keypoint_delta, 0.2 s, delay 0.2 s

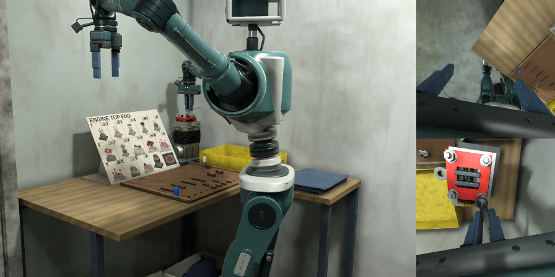R -92 249 2226, 0 100 1, -90 0 44, 12. L -300 47 1326, 0 100 0, 23 0 97, 110. Base. Camera 1330, 0 18 98, 100 -2 0

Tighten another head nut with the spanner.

R502508500486500505508499495 L500500500 B500500500
